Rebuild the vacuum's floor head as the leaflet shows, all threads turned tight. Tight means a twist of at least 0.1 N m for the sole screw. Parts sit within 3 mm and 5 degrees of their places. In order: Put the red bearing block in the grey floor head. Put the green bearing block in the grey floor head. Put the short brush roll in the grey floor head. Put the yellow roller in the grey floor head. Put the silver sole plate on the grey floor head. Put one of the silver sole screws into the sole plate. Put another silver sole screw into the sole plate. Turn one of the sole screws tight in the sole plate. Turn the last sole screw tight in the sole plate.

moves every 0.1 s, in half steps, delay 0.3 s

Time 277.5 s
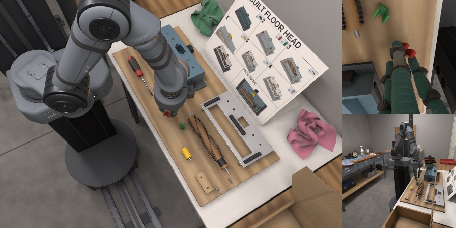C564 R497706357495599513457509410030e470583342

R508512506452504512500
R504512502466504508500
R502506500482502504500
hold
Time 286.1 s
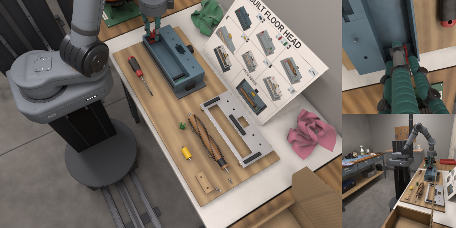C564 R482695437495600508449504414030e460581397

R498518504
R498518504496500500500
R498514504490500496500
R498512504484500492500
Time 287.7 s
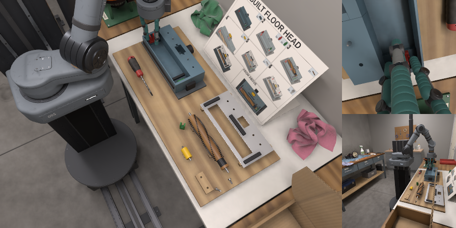C564 R481703439500600501449501414036e461584406

R512460460500482500500
R522472430500462500500
R527484414500448500500
R529490410500442500500
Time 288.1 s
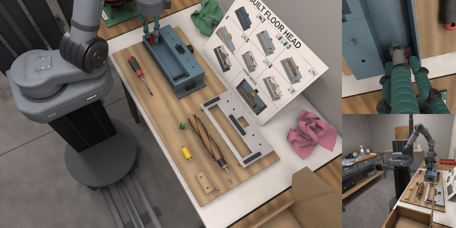C564 R482697437500600501451501413033e459582403

R527496416498438500500
R525498422498436500500
R522500426498436500500
R520500428500436500500
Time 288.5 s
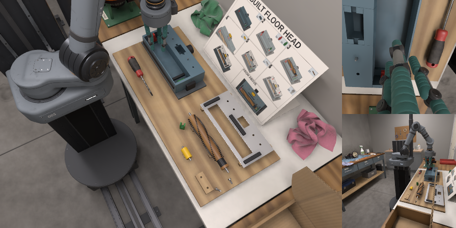C564 R487694421500600501482501402033e460579388

R520502430500436500500
R520504432498436500500
R520504434498436500500
R522504436500436500500
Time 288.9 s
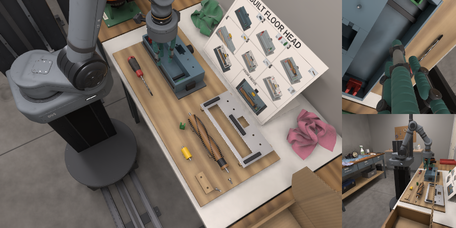C564 R493694403500600501536501407033e461578377

R522504434500436500500
R520506432500436498500
R520508432500436498500
R522510430498436500500
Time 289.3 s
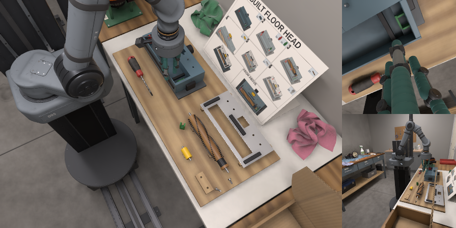C564 R497695388499600501575501434033e463578367

R524510426498438500500
R525512422500436500500
R527516414500436498500
R527520412498440498500
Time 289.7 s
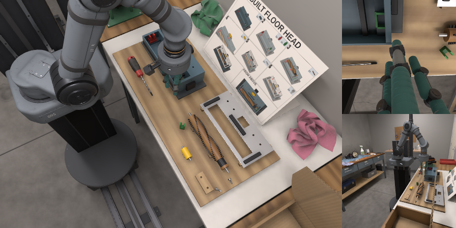C564 R502696375500600501595501470033e465579358

R525522420498450498500
R520520438500464500500
R510512464500482500500
hold
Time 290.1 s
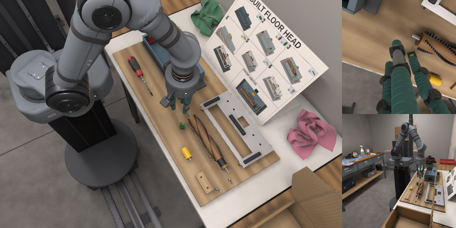C564 R507700357500600501599500516033e469582348

R500500502498500498500
hold
hold
hold
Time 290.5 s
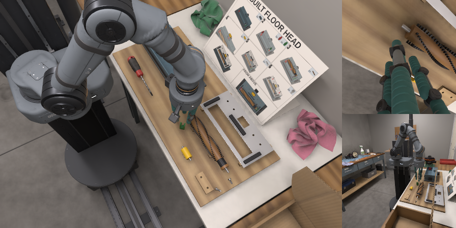C564 R510703348500600501595500532033e472585342

R500518498500506500500
R502536496500510500500
R502542496500508500500
R502534498
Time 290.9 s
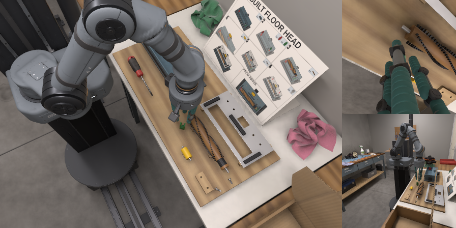C564 R510703348500600500595500532033e471585343

R500520500
hold
hold
R500500500500500500488
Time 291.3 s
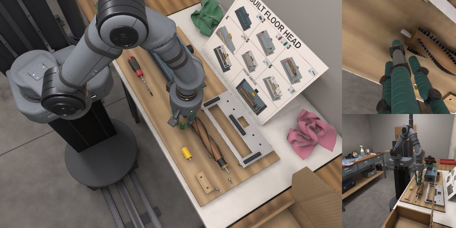C564 R510711348500600500596500527033e476589343

R500500500
hold
hold
hold
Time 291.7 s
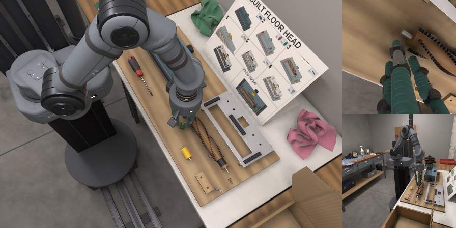C564 R510712348500600500596500527029e477589343

hold
R500478504500496500490
R500456514500490500490
R498440534500480500490
R496436556500468500500
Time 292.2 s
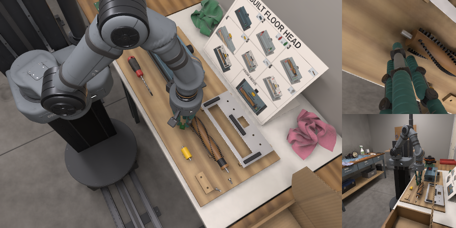C564 R510711348500600500596500528024e477589343

R498444574500458500500
R497456584500454502500
R497466590500452502500
R495474594500450500500
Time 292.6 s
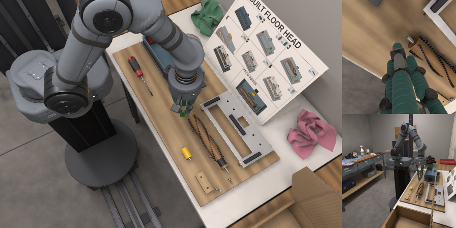C564 R510698357501600500589499545023e470583346

R495484596502454500500
R495492592502460500500
R497500576500470500500
R500506558500480500500
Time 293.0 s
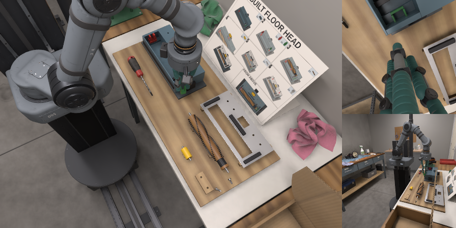C564 R509691377500600500567500574023e466581356

R498506532502490500500
hold
hold
hold
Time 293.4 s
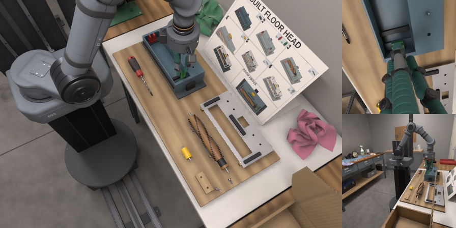C564 R508691392500600500551500586023e468582366

hold
hold
R496508502490500496500
R492516506484500492500
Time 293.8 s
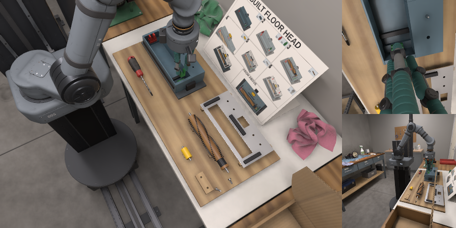C564 R508691392500600501551499586023e468582366

R494520508486500494500
R498522502492500496500
R504520494496500498500
R504516490496500498500
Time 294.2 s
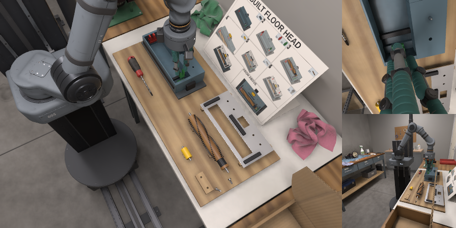C564 R507694393504600494551504586023e468582370

R504516492
R502516496
R502518496502500500500
R502518496504500502500
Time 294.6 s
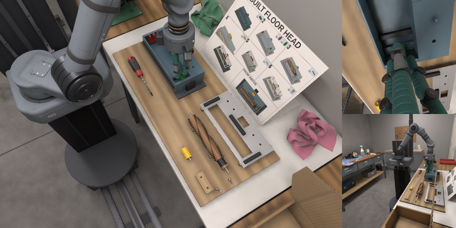C564 R508697392505599490551506586023e469584373

R502516498510500506500
R502512498514500508500
R502506498512500506500
hold
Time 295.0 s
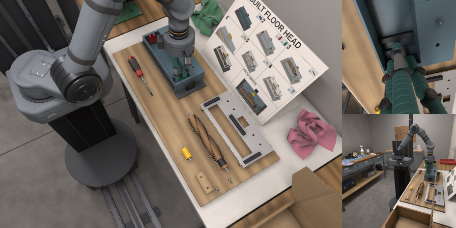C564 R508701391504600492551505586023e471586373

hold
hold
R500502502500500500510
R500502502500500500506
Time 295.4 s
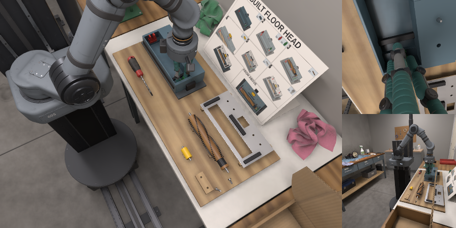C564 R508702391500600499551501586023e473587370

hold
R500500500
hold
hold
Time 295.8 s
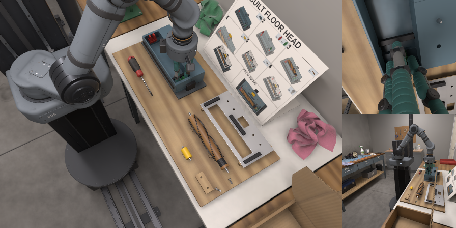C564 R508703391500600499551501586029e473587370

hold
R500482502
R500464498500504500540
R508462472500516500540
R518472442500530500540
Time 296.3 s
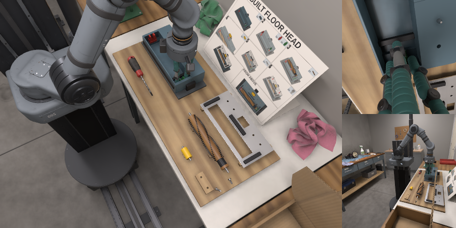C564 R508703391500600499551501586029e473587370

R527484424502546500540
R529492418502554500537
R527498420500558500500
R524502426498560500500
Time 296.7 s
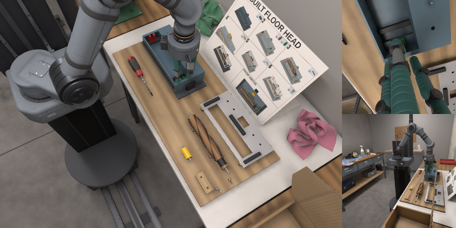C564 R510696385500600499561501579040e470584364

R524504430498560498500
R522506432500558498500
R522506432500558500500
R522506432500558500500
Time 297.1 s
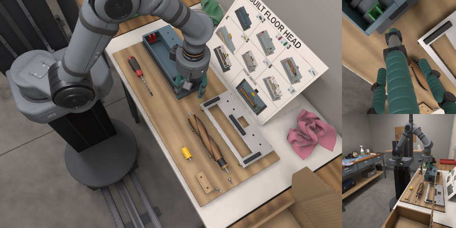C564 R516695368500600500588500547076e472584355

R524508432500558500500
R524512428500558500500
R527514422500558498500
R527516418500556498500
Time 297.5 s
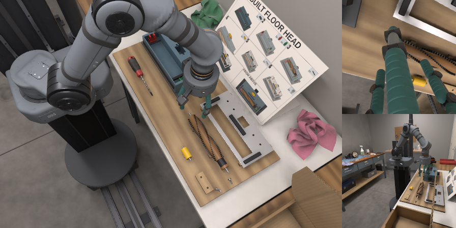C564 R521696353500600500600500504077e475586347

R524514426498544500500
R520514442498530500500
R512508470500514498500
R502502490
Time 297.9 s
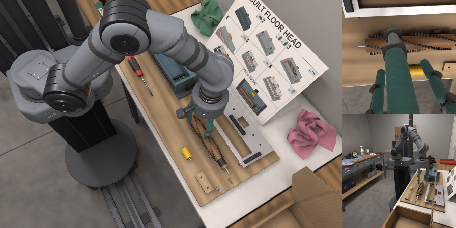C564 R526699337500600501592500461077e479590338

R500498498498500498500
R500500500498500500500
hold
hold
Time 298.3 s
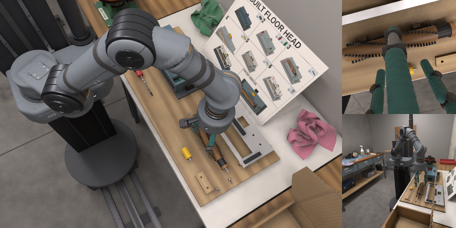C564 R529701329500600501585501448077e482592333

R502514500500498500500
R502530500
R502534500500498500500
R502530498
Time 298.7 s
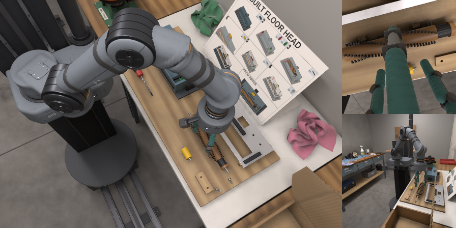C564 R529701329500600500585500448077e482592333

R498528500
R498526500
R500516500
hold
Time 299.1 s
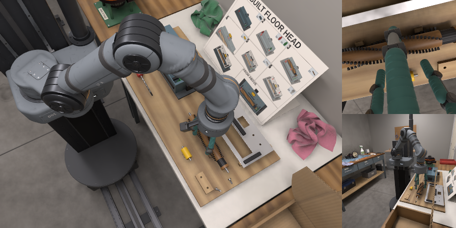C564 R530707329500600500586500449077e485596333

hold
R500498500500500500478
hold
hold
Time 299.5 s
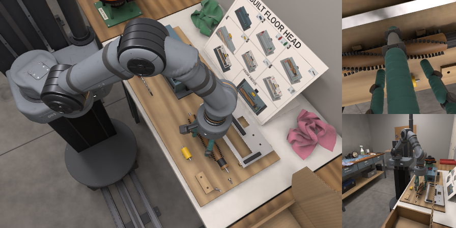C564 R530711329500600500586500449077e486597333

hold
hold
R502500502500500500494
hold
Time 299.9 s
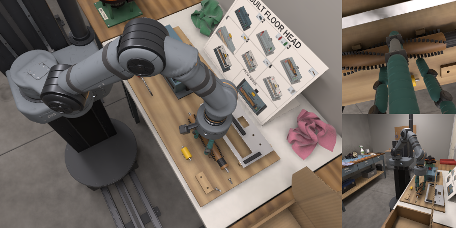C564 R529711328500600500586500449059e486597333

hold
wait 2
R500480506500500498490
R498460512
R486444532
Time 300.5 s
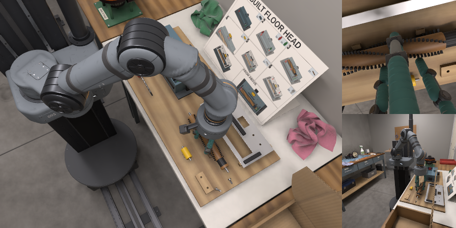C564 R529711328500600500586500449058e486597333

R476438554
R468444574
R463456586
R461468592
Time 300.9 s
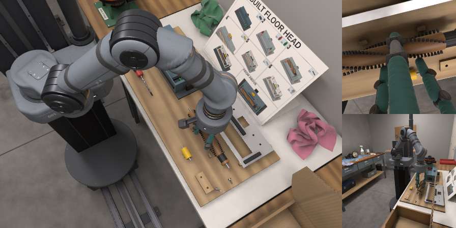C564 R529705330501600500586499449058e482592335

R459474594
R459480594
R459484596
R457488596e480484554
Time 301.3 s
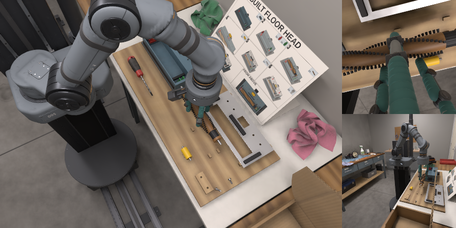C564 R521693349501600499586499449058e473584345

R457492596
R459494596
R459496594
R459498594
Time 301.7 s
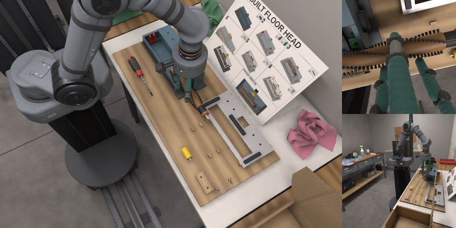C564 R513690367501600499586499449058e467579356

R459500596
R459504596
R459506594
R465506580
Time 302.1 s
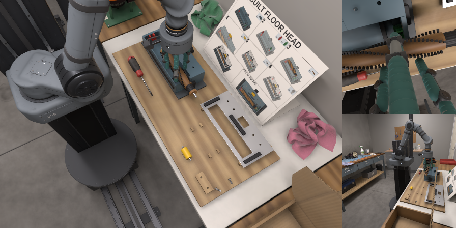C564 R504689388501600499586499449058e463578367

R474504560
R486502532
hold
hold
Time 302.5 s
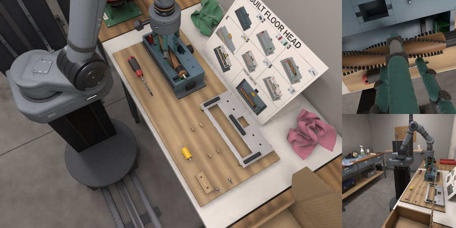C564 R494690410501600499586499449058e461578379

hold
hold
hold
R502508498
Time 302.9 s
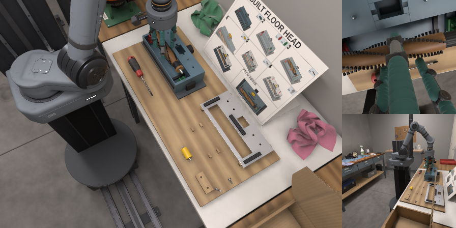C564 R492691414500600500586500449058e461579382

R502518498
R502522498
R500520498
R500518498
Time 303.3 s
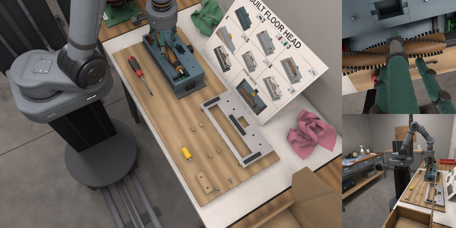C564 R492691414500600500586500449058e461579382

R500516500
R500516500
R500516500
R500510500
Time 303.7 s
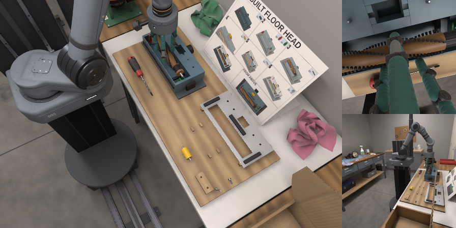C564 R493696414500600500586500449058e464581384

hold
hold
R500500500500500502510
R500500500500500502508
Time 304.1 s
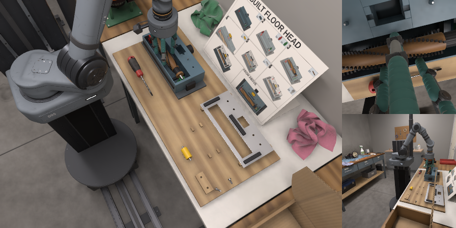C564 R493699414500600500586500449058e465582385

hold
hold
hold
hold
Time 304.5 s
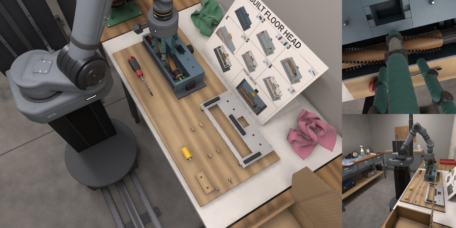C564 R493699414499600500586501449066e465582385

R502486490500498500487
R504474476500496500500
R510478446500488500500
R519490420500480500500
R523496404500476500500
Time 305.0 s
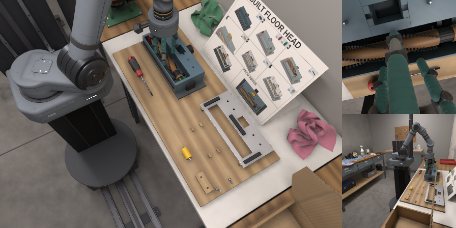C564 R493697413500600500587500450059e465581384

R523498400500472500500
R523500400500468500500
R523502400500466500500
R523504400500464500500
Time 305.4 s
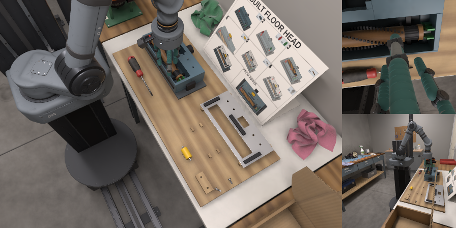C564 R497695395500600500593500464053e464579372

R523506400498462500500
R523508402498462498500
R523508402498460498500
R523510400500460500500
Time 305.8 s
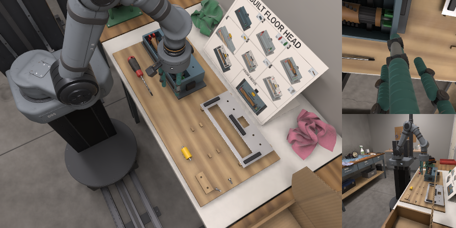C564 R502696373499600501599501489053e465579358

R525512400500462500500
R523516402498466500500
R523516402498468498500
R523520404500470498500
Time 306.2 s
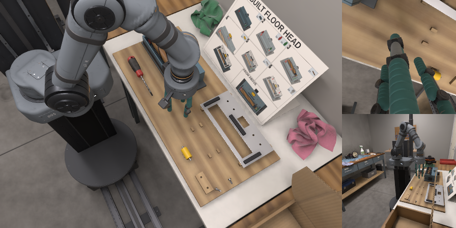C564 R507698352499600501598500518053e467581346

R521524406500474498500
R519526422498480498500
R514522444498486498500
R508512470
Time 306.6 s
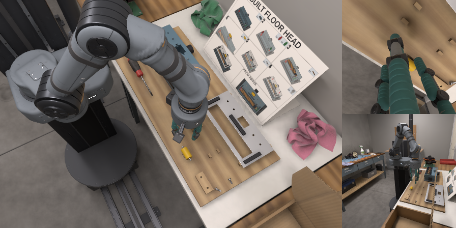C564 R512702331499600501591500541053e470585333

hold
R500500500498500500500
hold
hold
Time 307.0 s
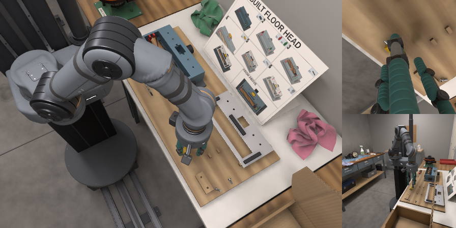C564 R515706320500600501588500548053e474590326

hold
R498516500500498500500
R498532500
R498536500500498500500
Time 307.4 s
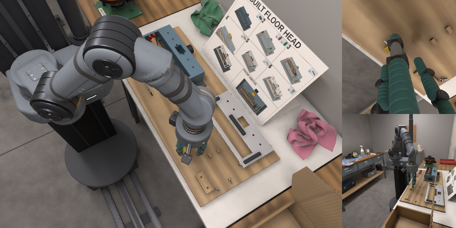C564 R515706320500600500588500548053e474590326

R500530500
R500518500
hold
hold
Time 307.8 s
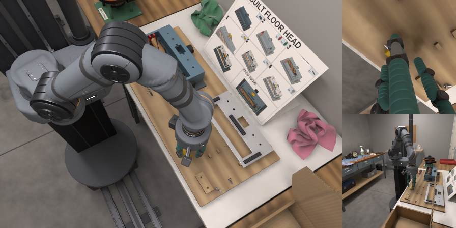C564 R514712320500600500587500550053e476592325

R498498502500500500479
hold
R500500500
hold
